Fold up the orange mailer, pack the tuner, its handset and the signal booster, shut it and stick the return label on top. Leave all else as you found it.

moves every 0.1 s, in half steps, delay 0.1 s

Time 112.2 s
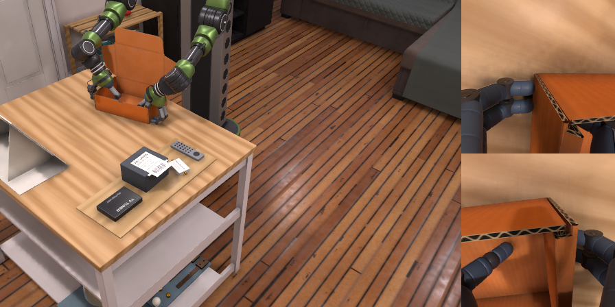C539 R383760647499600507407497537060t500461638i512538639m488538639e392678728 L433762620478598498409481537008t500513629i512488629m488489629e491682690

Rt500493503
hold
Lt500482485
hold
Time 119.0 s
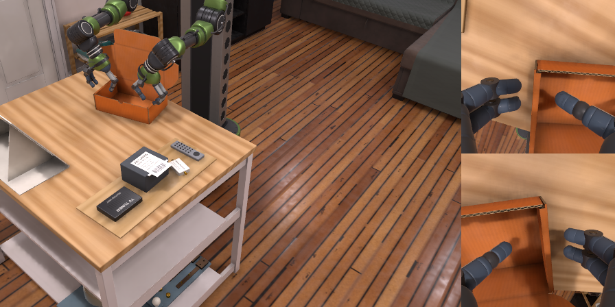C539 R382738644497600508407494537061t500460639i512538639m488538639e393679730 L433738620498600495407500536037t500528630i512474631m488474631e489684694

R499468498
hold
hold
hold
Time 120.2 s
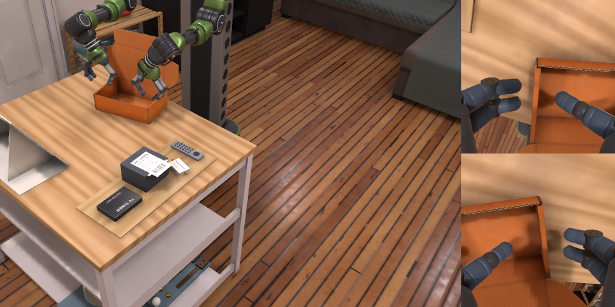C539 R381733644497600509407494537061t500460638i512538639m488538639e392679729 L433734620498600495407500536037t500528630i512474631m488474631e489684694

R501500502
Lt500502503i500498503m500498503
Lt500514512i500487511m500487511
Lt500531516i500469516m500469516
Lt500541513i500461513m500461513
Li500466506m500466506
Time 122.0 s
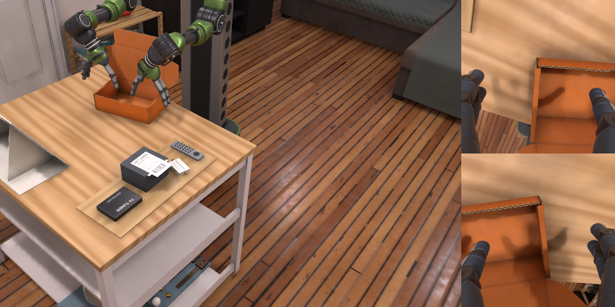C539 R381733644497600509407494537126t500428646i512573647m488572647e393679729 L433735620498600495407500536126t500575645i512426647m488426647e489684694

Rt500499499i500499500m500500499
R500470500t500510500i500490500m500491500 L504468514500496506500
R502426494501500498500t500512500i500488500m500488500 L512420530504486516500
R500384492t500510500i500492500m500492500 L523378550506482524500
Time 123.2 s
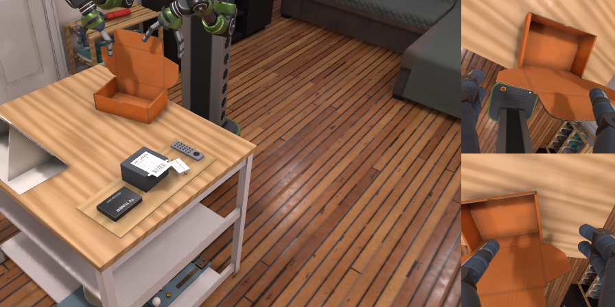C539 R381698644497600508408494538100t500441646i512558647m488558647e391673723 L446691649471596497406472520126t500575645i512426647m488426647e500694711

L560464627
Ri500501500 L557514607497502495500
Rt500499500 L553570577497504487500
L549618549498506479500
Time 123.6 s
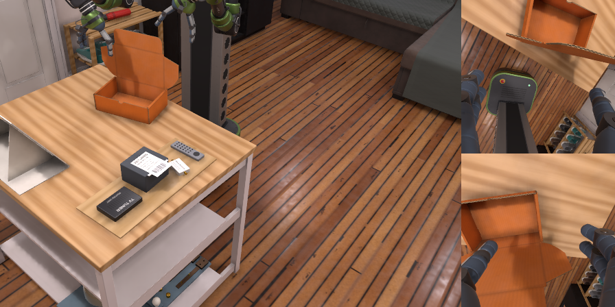C539 R381698644497600508407494537104t500439646i512561647m488560647e391673723 L455687668470595496406471520126t500575645i512426647m488426647e506698724

L544644529497508474500
L543652525497512474500
L544652527497514472500
L550648537497518472500
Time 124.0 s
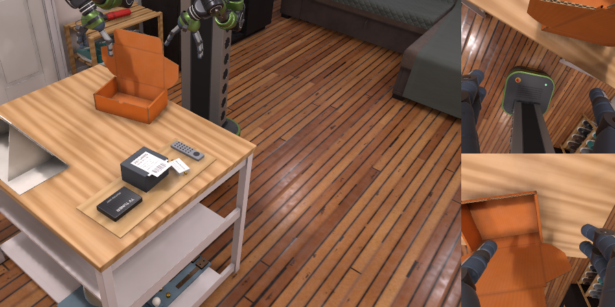C539 R381698644497600508408494538105t500438646i512561647m488560647e391673723 L463710673483598495405485526126t500575645i512426647m488426647e511700742

L553642548497520472500
L546610544498518479500
L529564529
hold
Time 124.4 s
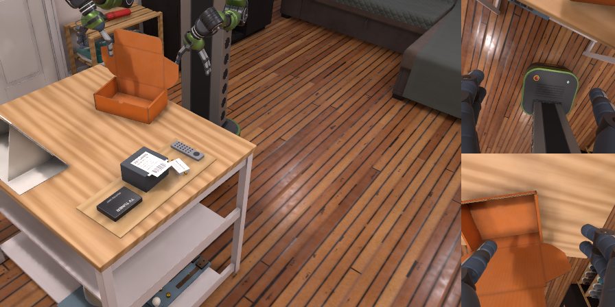C539 R381698644497600508408494537105t500438646i512561647m488560647e391673723 L472733680497600495407499536126t500575645i512426647m488426647e516699755

L503506503
L499500502
hold
hold
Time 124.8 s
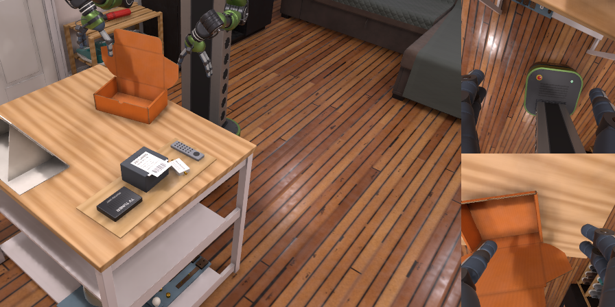C539 R381698644497600508408494537105t500438646i512561647m488560647e391673723 L472734681498600495407500537126t500575645i512426647m488426647e516699757

hold
R501496504
L499498502
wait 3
B501503500
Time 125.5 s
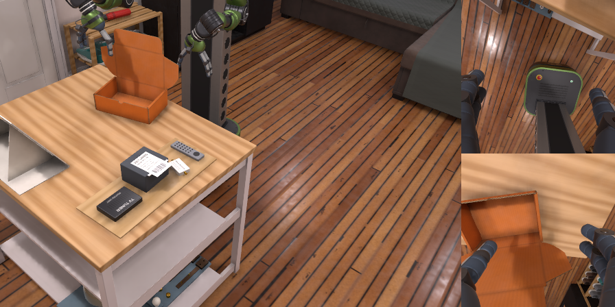C539 R381698644497600508407494537105t500438646i512561647m488560647e391673723 L472734681498600495407500537126t500575645i512426647m488426647e517699757

B502508500
B504514500
B505520500
B507526500
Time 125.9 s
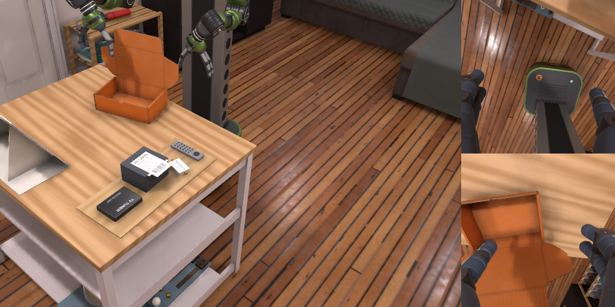C539 R383698643497600508407494538105t500438646i512561647m488560647e393673721 L474734679498600495407500537126t500575645i512426647m488426647e519699755

B508532500
B510536500
B511541500
B512546499
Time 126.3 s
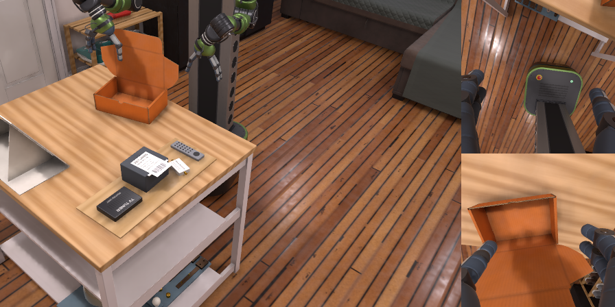C539 R394698634497600508407494537105t500438646i512561647m488560647e403673713 L485734671498600495407500537126t500575645i512426647m488426647e529699747

B513550499
B514554500
B516558500
B517562500
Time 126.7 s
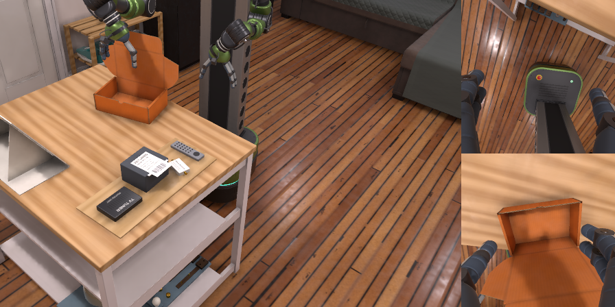C539 R410697621497600508408494538105t500438646i512561647m488560647e419673700 L501734658498600495407500537126t500575645i512426647m488426647e545699734

B517565500
B517567500
B518569499
B519571500
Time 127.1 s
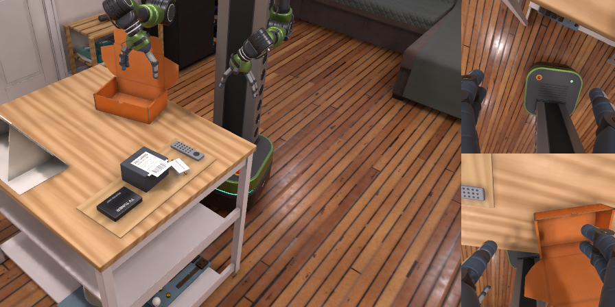C539 R431698604497600508408494538105t500438646i512561647m488560647e441673683 L523734641498600495407500537126t500575645i512426647m488426647e567699717

B520573500
B520574500
B520575499
B519575500
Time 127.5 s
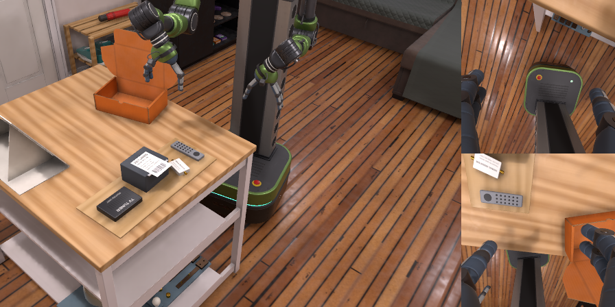C539 R456698585497600508408494538105t500438646i512561647m488560647e465673663 L547734621498600495407500537126t500575645i512426647m488426647e591699697

B519574500
B519573500
B520572499
B519570499
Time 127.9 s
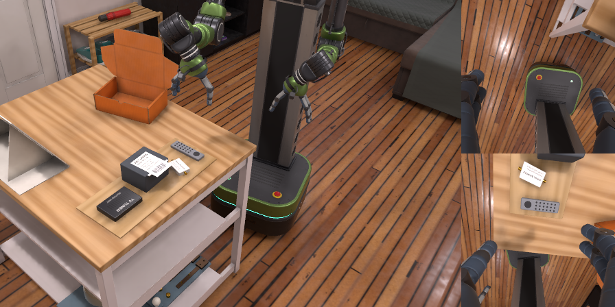C539 R481697565497600508408494538105t500438646i512561647m488560647e491673643 L572734601498600495407500537126t500575645i512426647m488426647e617699677

B518568500
B517566500
B517563500
B516559500
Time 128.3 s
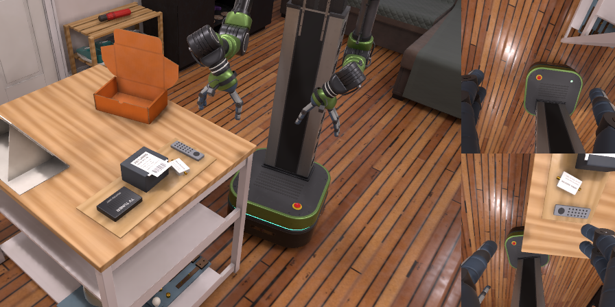C539 R504698546497600508408494538105t500438646i512561647m488560647e514673625 L595734582498600495407500537126t500575645i512426647m488426647e640699658

B515555500
B513551500
B512547499
B511543500
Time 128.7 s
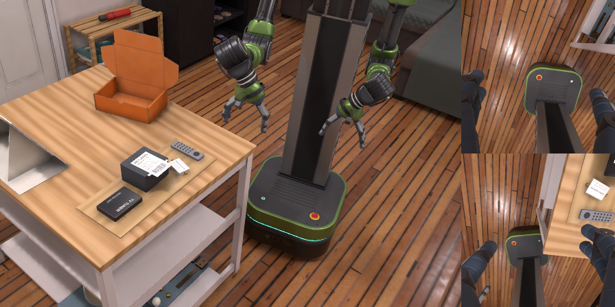C539 R523698531497600508408494538105t500438646i512561647m488560647e532673610 L614734567498600495407500537126t500575645i512426647m488426647e659699643

B510538500
B509532500
B507527499
B506521500
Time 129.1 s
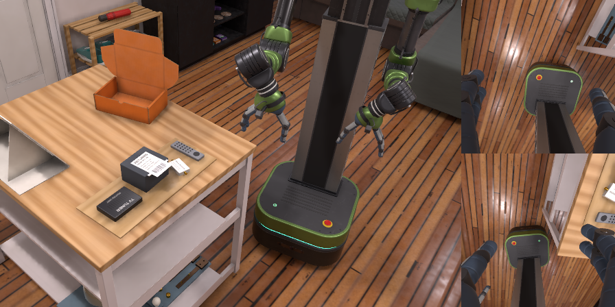C539 R536697520497600508408494538105t500438646i512561647m488560647e546673599 L627734557498600495407500537126t500575645i512426647m488426647e672699633

B504516500
B503510500
B501505500
B506506500
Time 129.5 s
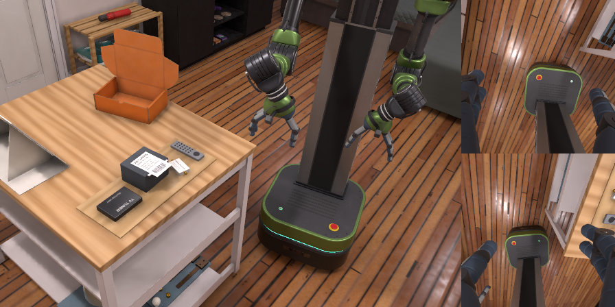C539 R542698516497600508408494538105t500438646i512561647m488560647e551673595 L633734552498600495407500537126t500575645i512426647m488426647e677699628

B516514500
B529525500
B538533500
R508504486502500501500 B543537500
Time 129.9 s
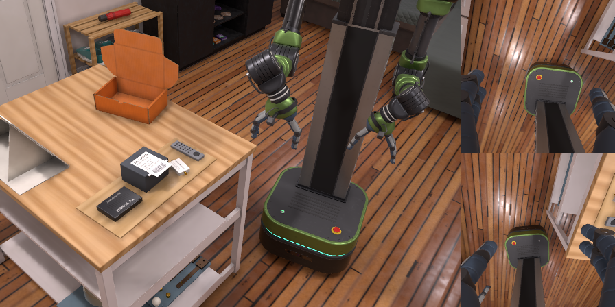C539 R543697510497600508408495538105t500438646i512561647m488560647e554673587 L634733546498600494407501537126t500575645i512426647m488426647e680699620

B543538500
B538534500
B529525500
B516514500
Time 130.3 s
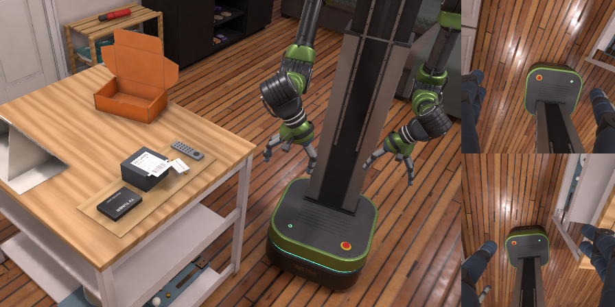C539 R551698485497600509408494538105t500438646i512561647m488560647e561673565 L642735521498600496407500537126t500575645i512426647m488426647e687699598

hold
hold
hold
hold
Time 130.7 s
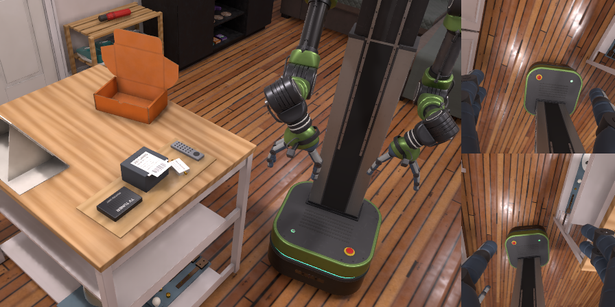C539 R553697481497600508408494538105t500438646i512561647m488560647e562673560 L644734518498600495407500537126t500575645i512426647m488426647e689699594

hold
hold
hold
hold
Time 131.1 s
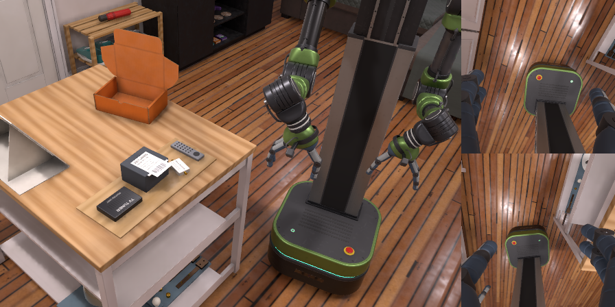C539 R552698481497600509408494538105t500438646i512561647m488560647e562673560 L644734517498600495407500537126t500575645i512426647m488426647e688699593

hold
hold
hold
hold
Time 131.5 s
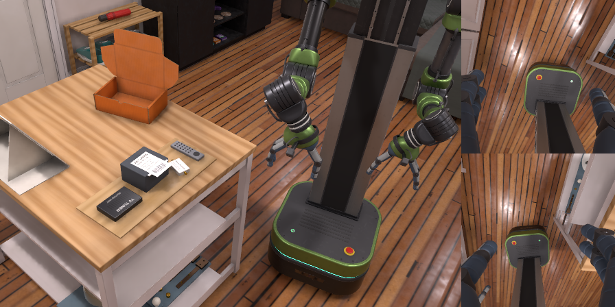C539 R552697481497600508408494538105t500438646i512561647m488560647e562673560 L644734518498600495407500537126t500575645i512426647m488426647e688699593

hold
B503500499
B509500497
B516500495
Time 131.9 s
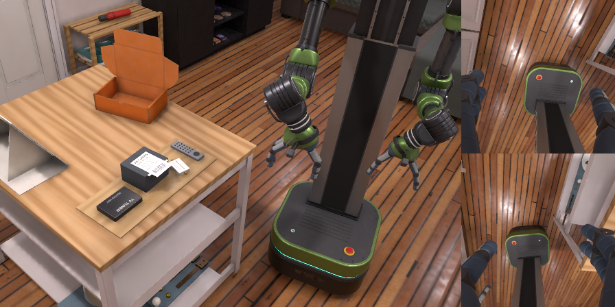C539 R552697481497600508408494538105t500438646i512561647m488560647e562673559 L644734517498600495407500537126t500575645i512426647m488426647e688699593

B524500492
B531501490
B537501488
B542501486
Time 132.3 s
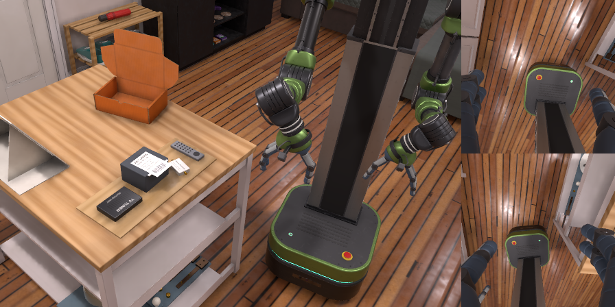C539 R546697475497600508409494540105t500438646i512561647m488560647e557673553 L638734509498600495408500539126t500575645i512426647m488426647e684699583

B547500484
B551500483
B555500482
B558500481
